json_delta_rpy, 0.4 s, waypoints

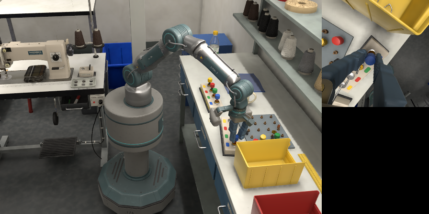R 536 -402 79, -1 -1 -100, -89 -46 1, 24. Camera 357 -1580 1025, -10 82 -56, 99 12 0

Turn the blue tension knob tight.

{"arm": {"position": {"x": 0.3, "y": 10.7, "z": 0.4}, "rotation": {"roll": 0.3, "pitch": -0.3, "yaw": -53.0}, "grip": 0.15}}
